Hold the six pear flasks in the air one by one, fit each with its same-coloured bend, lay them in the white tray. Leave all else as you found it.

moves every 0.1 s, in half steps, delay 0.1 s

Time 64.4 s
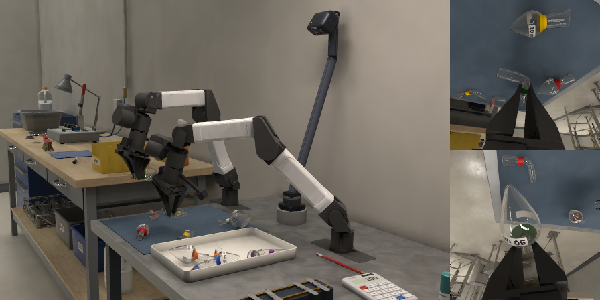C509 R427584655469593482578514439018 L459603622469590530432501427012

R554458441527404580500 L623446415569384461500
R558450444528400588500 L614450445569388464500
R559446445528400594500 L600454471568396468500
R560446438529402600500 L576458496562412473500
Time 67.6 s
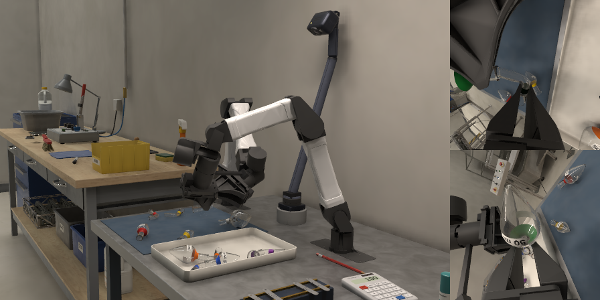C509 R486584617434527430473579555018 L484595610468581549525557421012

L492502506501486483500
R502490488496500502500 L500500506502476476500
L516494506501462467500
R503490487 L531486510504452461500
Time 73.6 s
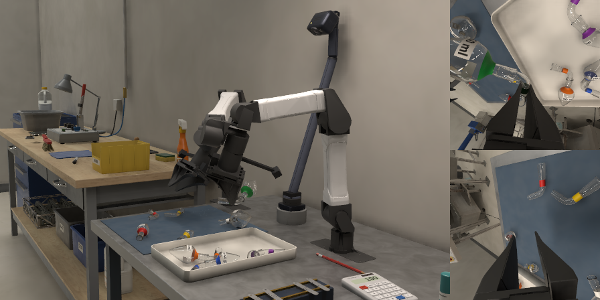C509 R455592660447580472561559552033 L503591591469590530483526405012

R545542608509608403500 L460616498476536516500
R551546558509608408500 L464584499484520516500
R547554521510602417500 L466560500490508512500
R541566503507588433500 L472540500
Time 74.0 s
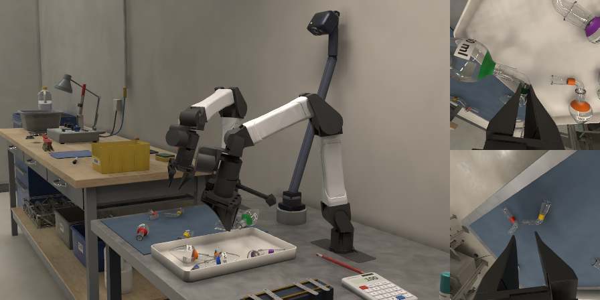C509 R455598675474596494595526514033 L501607591472592527466517407012

R535574496503572450500
R529570496500550466500
R522558495500532479500
R517542496
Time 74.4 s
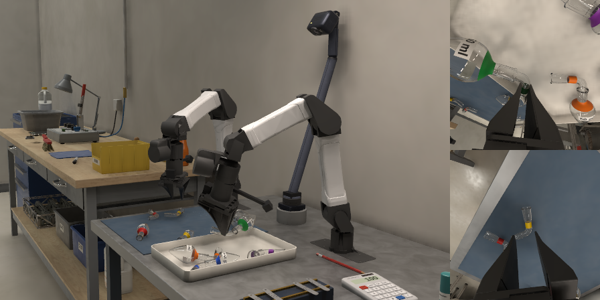C509 R458607676497600503598504483032 L498609591468591526466514407012

hold
R508524496498508493500
hold
hold
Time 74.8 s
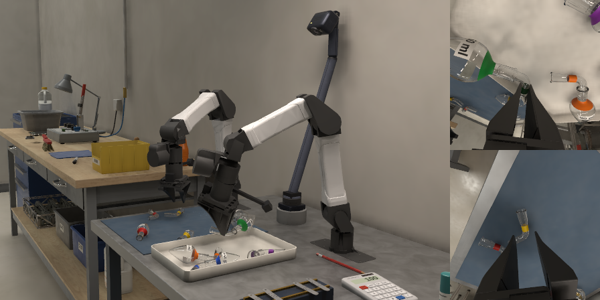C509 R459610675499600502598501479032 L497609591468591526465514407012

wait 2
R503532500498500496500 L499534507503504497500
R502550501498498496500 L497550510507506495500
R503566503 L496564515508508494500
R502574501 L493568518509506492500
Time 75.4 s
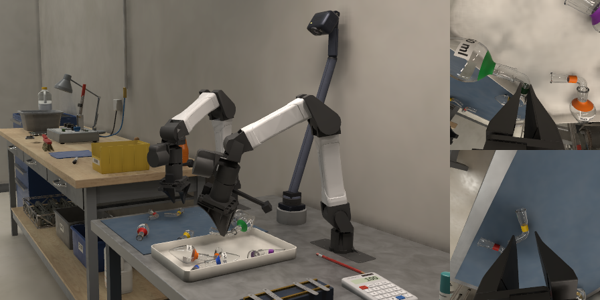C509 R459611675499600502598501479032 L497610591468591526465514407012

R497570497 L493558518
R494562495494498498491 L491546516507500498500
R494546492
L494524513
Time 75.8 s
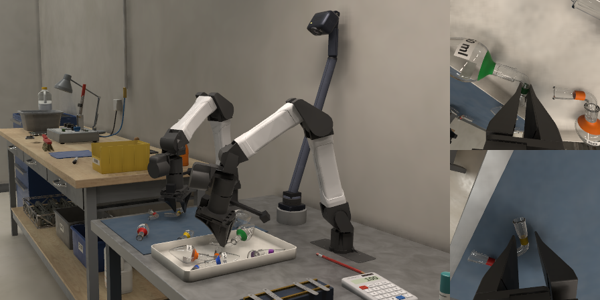C509 R460620676500600503598500479030 L497618592472592528465518408012

hold
R498520493 L497516513506500500511
hold
hold
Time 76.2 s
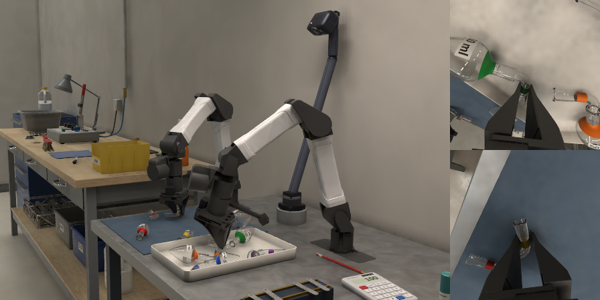C509 R460621676500600502598500479023 L496619592471591529465519408022

hold
R500520494497498497485 L498510506
L493476499502502504500
R502520494 L488436493501502508500
L491404489499502510500
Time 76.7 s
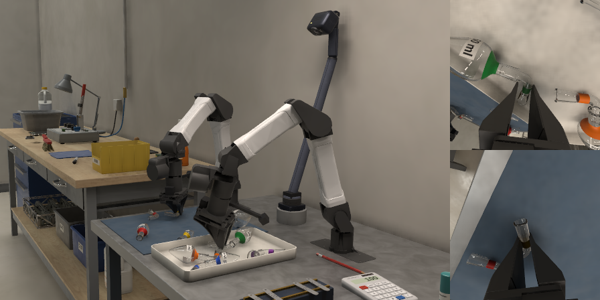C509 R459622676499600502598501479014 L496619592471591530466519408023

R502514494 L493380489497508510514
R497484487493498499500 L488384490488528508500
R494448482492498501500 L485408490477554499500
R494416479489498501500 L473428495464586496500
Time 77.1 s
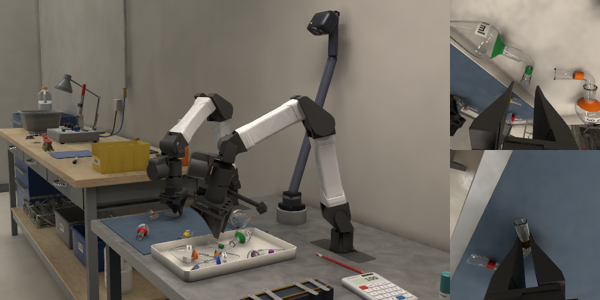C509 R459621676499600502598501479014 L493607591468590529463516409037

R492394475483492504500 L462446499454614493500
R488398464468478507500 L456470512448634490500
R489418457453460510500 L455486520445646491500
R486434436435436518500 L453506525447652489500
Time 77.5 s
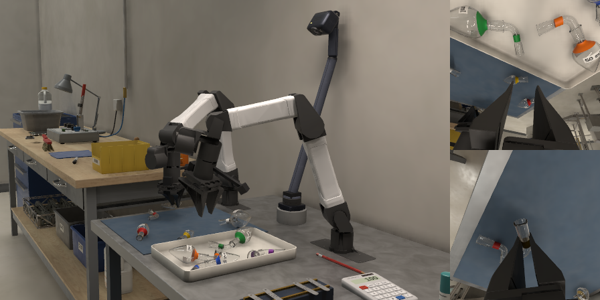C509 R456610672495600493598504482014 L482594592475594524424496435037

R477438413420418530500 L447524532449654489500
R467440394410402545500 L449542539455648488500
R459436377405394561500 L454556542459638489500
R459432369406392575500 L464576540466618490500
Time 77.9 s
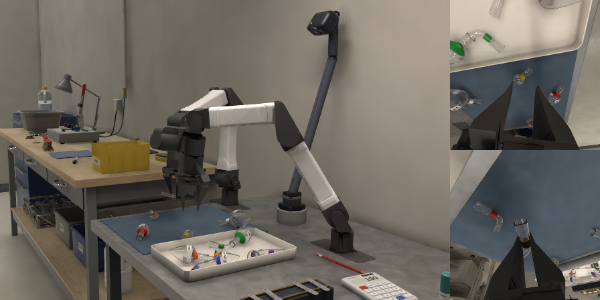C509 R455603666492594466599510507014 L473595598486598516401488490037

R466428370411396584500 L467586533472594492500
R477422381418408585500 L472570521480566499500
R485418399428422583500 L478552510487542503500
R490418421440438572500
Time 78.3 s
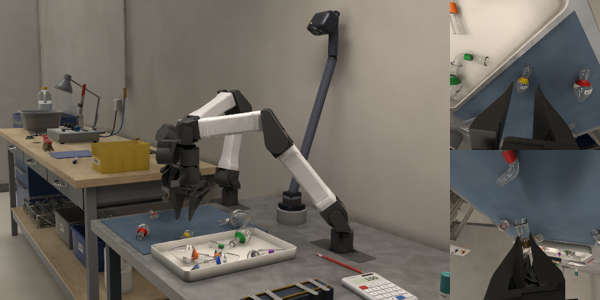C509 R452599652492572431581545537014 L469604604496600508407493537037

R495424441450452560500 L485522503495516506500
hold
L490514502
hold
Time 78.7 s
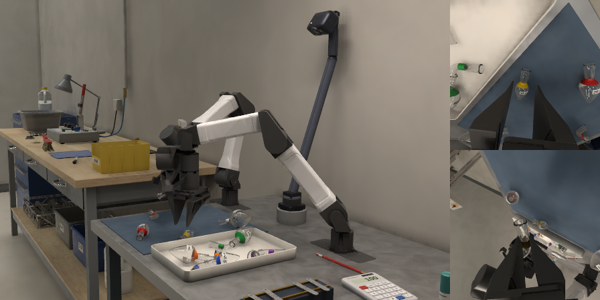C509 R451592644495553415557571541014 L468607604496600507411493545037

R501474490488492514500
hold
hold
hold
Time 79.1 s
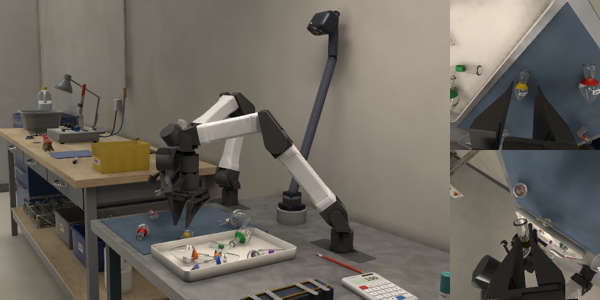C509 R451590642495549413551576540014 L467608604495600506412493546037

hold
L494532500496504499500
L496556499494504498500
L497576497493504496500
L498586499
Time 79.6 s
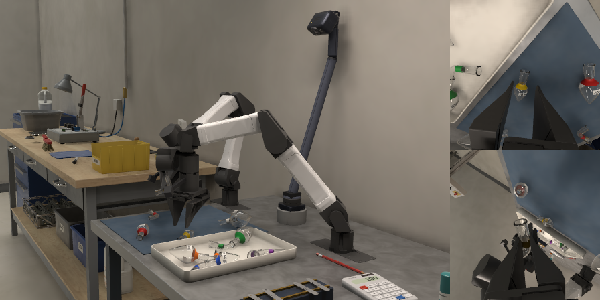C509 R450589642495549413551576540014 L467608604495600506412493546037

L496584499
L494572500496504499490
L492554501
hold
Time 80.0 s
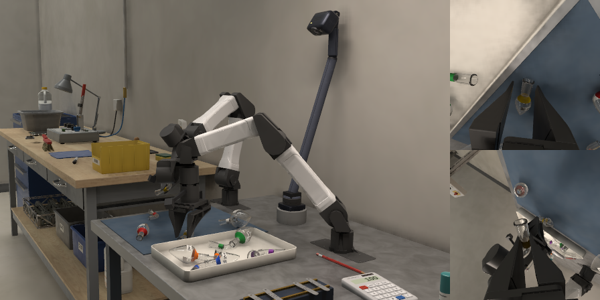C509 R450589642495549413551576540014 L468618603498600505411496546032

hold
hold
hold
L500528500497504497487
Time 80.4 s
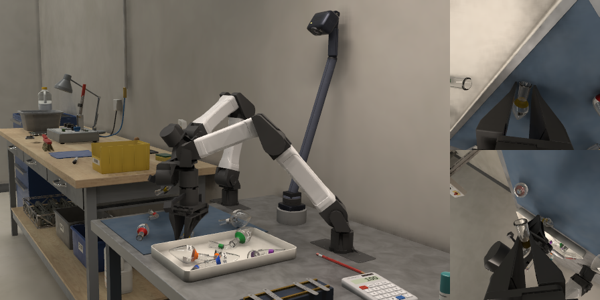C509 R450589642495549413551576540014 L467619604496600505412494546027

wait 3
L503526500495502496492
hold
L503526500495502496492
hold
R507486498492494506500 L501518498496502499500
R522478490488486508500 L498472499497502503500
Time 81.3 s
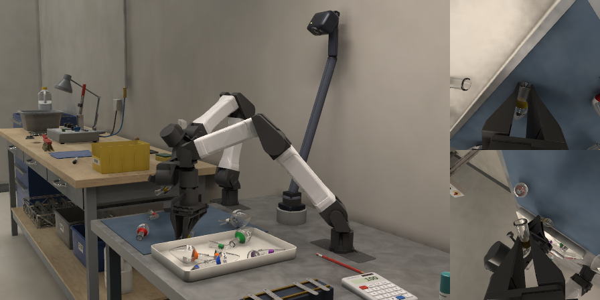C509 R451589642495549413551576540014 L467619604496600505412494547018

R542466478480472512500 L496424499499502507500
R576446465465450517500 L498394499504498508500
R611432455450430526500 L498374499508490509500
R652440447439410530500 L503374497520476514500
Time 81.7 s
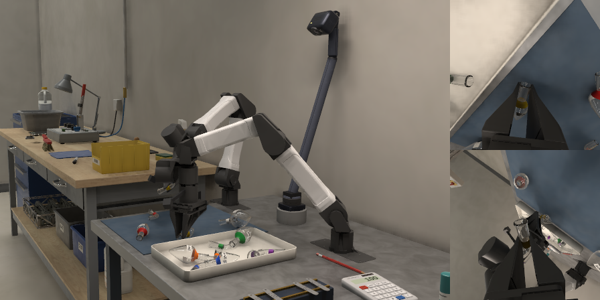C509 R455587640502543410545580539014 L466614603495600505412493546018

R680454447433400530500 L515386494534458518500
R685470460435404531500 L528394492554434522500
R672478475439414530500 L534398487575414526500
R641476485447430523500 L541396495595404527500
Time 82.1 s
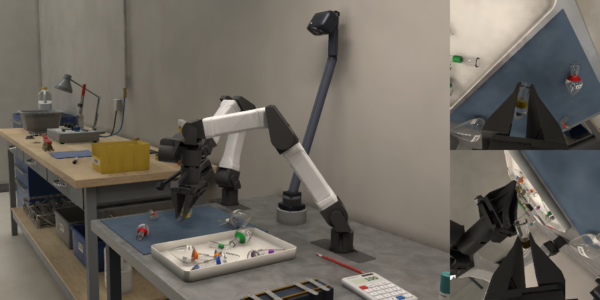C509 R478585634537522410523592532014 L468600602485598516406481529018

R608464489456446518500 L535388514608400530500
R567444483463466516500 L528378539622406529500
R533430476472482515500 L523370563632416527500
R514444480 L516366589639432520500
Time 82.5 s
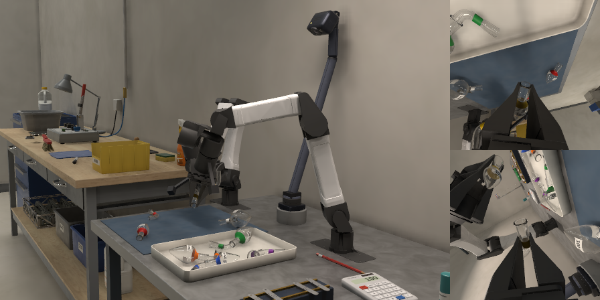C509 R492583632557510418510598519014 L477588600461582542408470473018

R504458483 L517366611645450514500
L524368630644474503500
L536370640637496495500
R501478493 L557374631622516488500
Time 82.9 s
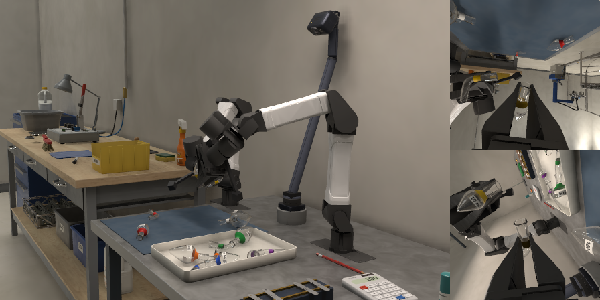C509 R493579630558509419508598516014 L482574615442540571423500436018

L576380618607528485500
L587398599583534486500
L586420585564536489500
L561454567545528490500
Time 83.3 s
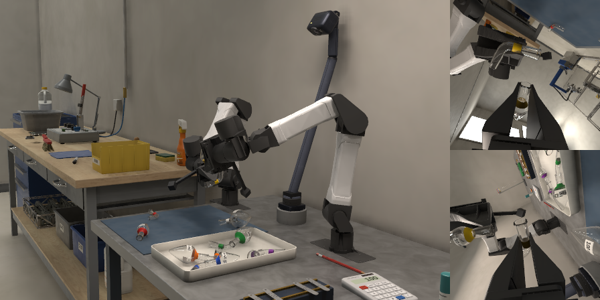C509 R493579630558509419508598516014 L489566627449513585421531448018

L533484551528516492500
L516498534
L506500521510504498500
L501504511
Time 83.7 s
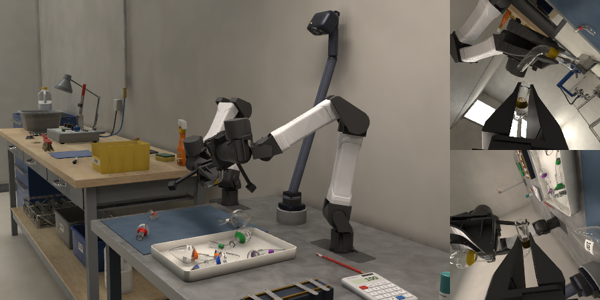C509 R493579630558509419508598516014 L495562634456503590418541459018

hold
L500512506503502497500
hold
hold
R495474493495502506500
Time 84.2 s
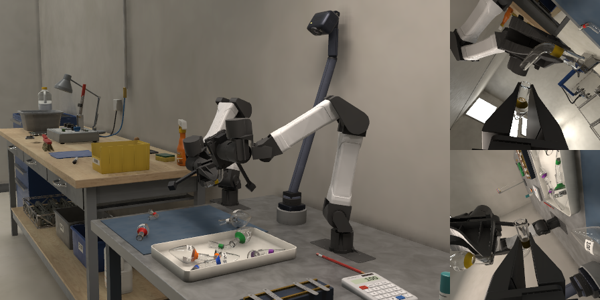C509 R493579630558509419508598516014 L495562634456501590418541460018

R492472494497504510500 L500512506
R489470488500504513500
R487472487501506514500
R486478486504506514500
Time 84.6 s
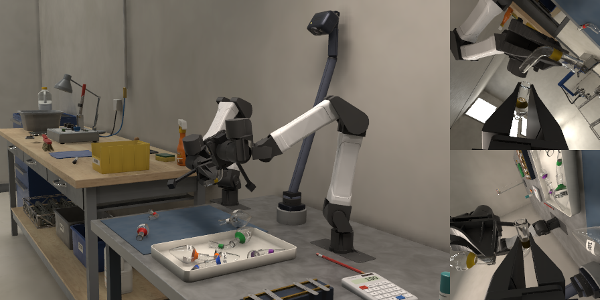C509 R493578630557510419506599516014 L494562634456501590418541460018

R487488487507506514500
R489492488510506513500
R491492489510504513500
R491488492510504516500
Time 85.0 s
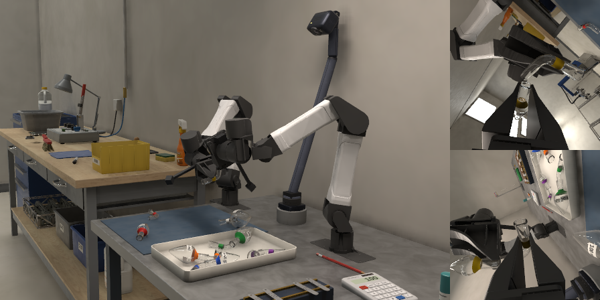C509 R491577628555516418501598520014 L494562634456501590418541460018

R493488496510504516500
R494488498508504515500
R497488500507502514500
R497490500507502511500
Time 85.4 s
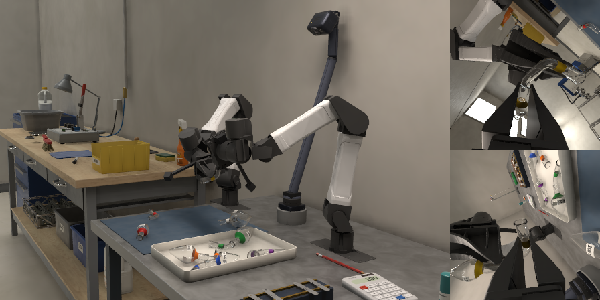C509 R490576627554521418497597524014 L495562634456501590418541460018

hold
hold
hold
hold
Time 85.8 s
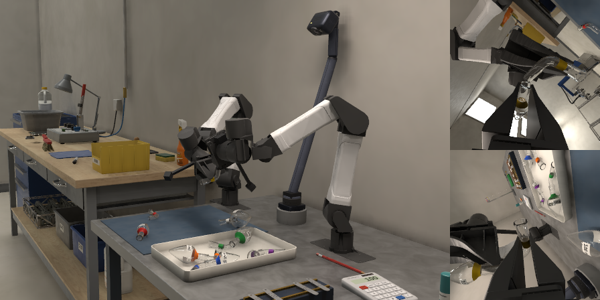C509 R490578627553526419496596528014 L495562634456501590418541460018

R498478499
hold
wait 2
R499476502
R499476504496502507500
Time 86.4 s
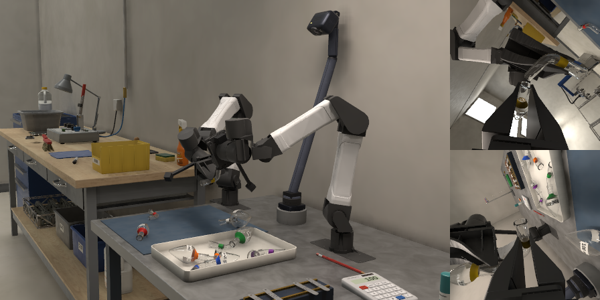C509 R490578628553526419496596529014 L495562634456501590418541460018

R501476508499502507500
R502476510
R502478507500502506500
hold
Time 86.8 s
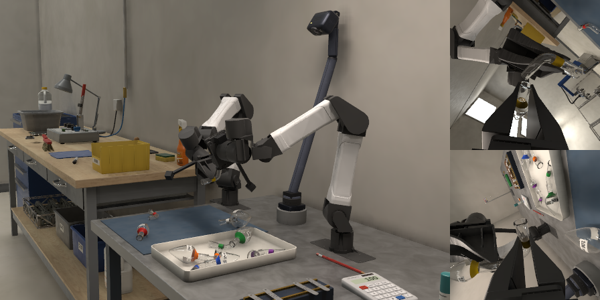C509 R491578629553527420496596529014 L495562634456501590418541460018

hold
hold
R497478497496502507500
hold
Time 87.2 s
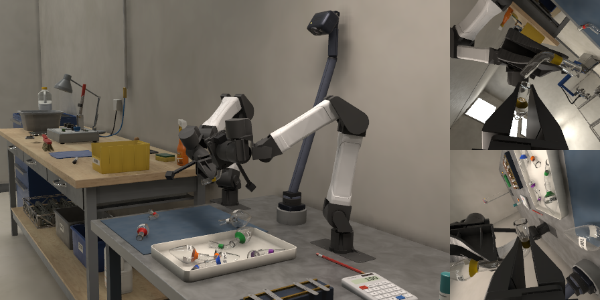C509 R491578629553528420496595531014 L495562634456501590418541460018

hold
R493476496497500500500
R487476497498498493500
R482472493497498495500
R482472490495496496500
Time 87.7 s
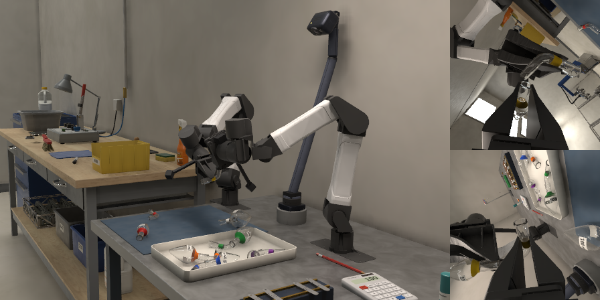C509 R490577629552528419497595531014 L495562634456501590418541460018

R482480487
R485486487
R488482490501496490500
R492480491504498480500
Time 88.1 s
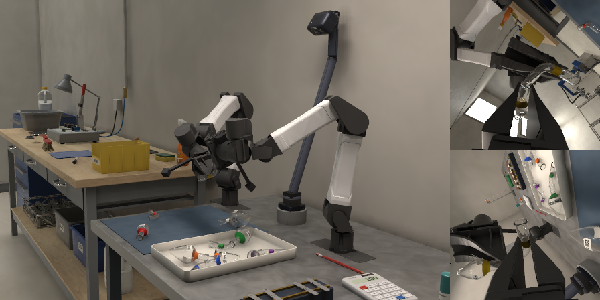C509 R488575628554526420498595530014 L494562634456501590418541459018

R506480502512500463500
R521484512521502447500
R530484514526500441500
R531480516527500439500
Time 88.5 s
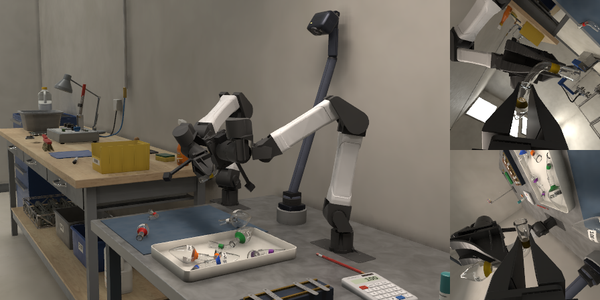C509 R489575629557524421512592537014 L494561634455500590418540459018

R528468513522498448500
R522456508516498459500
R515452504509498471500
hold
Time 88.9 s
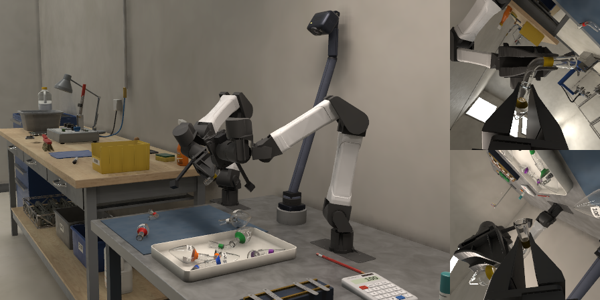C509 R492576630561520424533581548014 L494561634455501590418540459018

hold
hold
hold
hold
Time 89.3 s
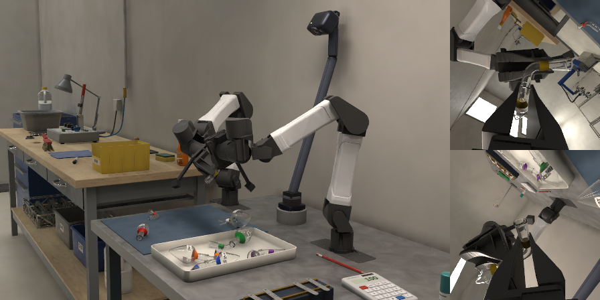C509 R492574630562519424538578550014 L494561634456501590418540459018

R498474499496496502500
R491468492492498504500 L509520508501506490500
R481414482468496520500 L531556513501512467500
R475350474441494539500 L559598520500522440500
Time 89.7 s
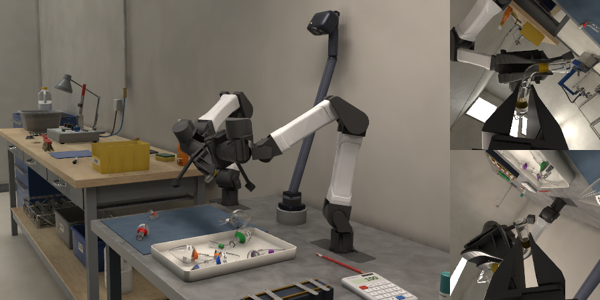C509 R492573630562519424538578550014 L494561635456500590418540460018

R476282472411492559500 L593640529503532409500
R482230475390490575500 L624674533504540383500
R485218477385488578500 L629682533503540378500
R485230477389488574500 L621672531503536385500
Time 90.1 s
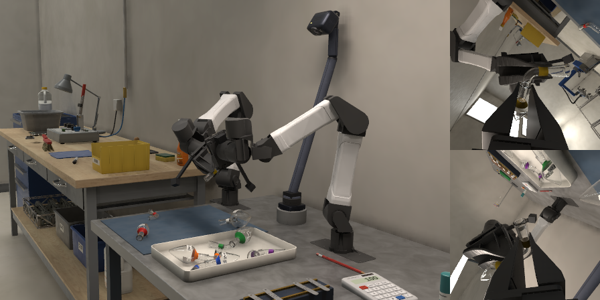C509 R491572629561519423537579549014 L496562635459501591418542462018

R488298477414492556500 L584630521502524413500
R490374478445494535500 L547574513501512449500
R493440486473496517500 L516526506501504477500
R500494494496498502500 L496482502502494501500
R503520503509500495500 L487458497503492515500
R505534507515500492500 L484448494503490521500
R500520503508500496500 L490462497504492514500
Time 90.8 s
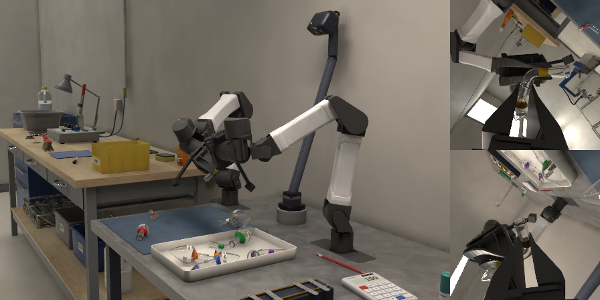C509 R492573630562519424538578550014 L494562635457502590418540460018

R496502499502500501500 L497478500502496507500
R494498498499500502500 L500482500502498504500
R494496498 L500484500
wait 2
R497496497499500502510
R497496497499500502507
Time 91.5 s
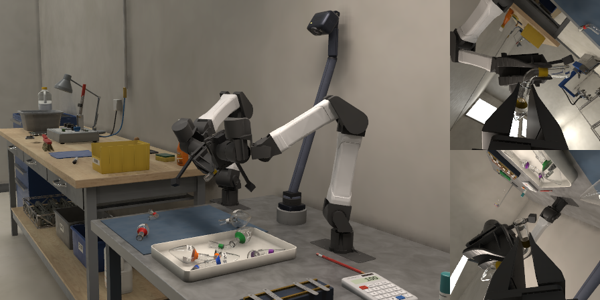C509 R491573630562519424538578550016 L494562634457501590418541460018

hold
hold
R495490503497500503500
R490476512493498505500
R485464524
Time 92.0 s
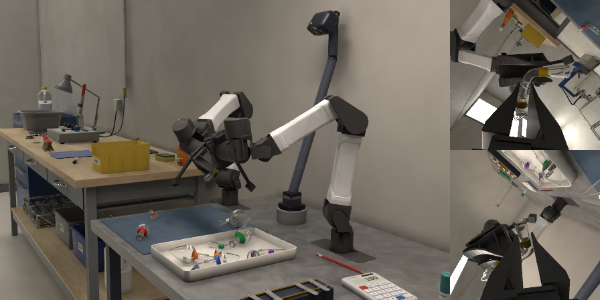C509 R492573630562519424538578550021 L494562634457501590418541460018

R480458536493498505500
R481452541 L490486494503494497500
R488456545 L476494485503486481500
R487478541505500497500 L458504472503474459500
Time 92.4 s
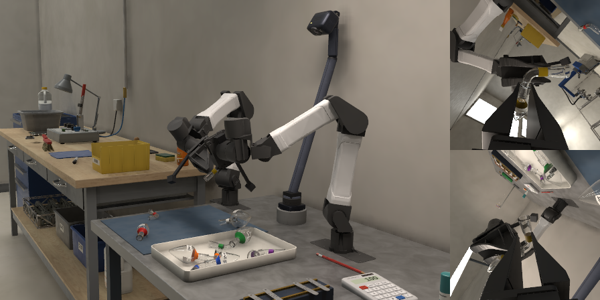C509 R487570633560519422538579549021 L494561634457501590418541460018

R480512533525512482500 L441518458506458434500
R471536528545524468512 L431538439505442410500
R461550528560534456500 L434564423504428389500
R450562529574548442500 L450584411503418375500
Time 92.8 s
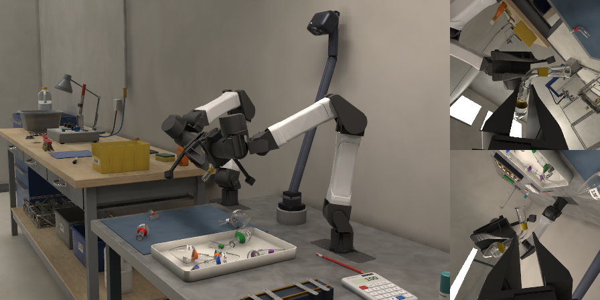C509 R484570638558522421544572553033 L488561630445510583436558450018

R443574533586562431500 L469596403501412365500
R444580542596574423500 L497608398495408363500
R446578546599584416500 L526620394489408360500
R446570549599592413500 L559634393482408360500
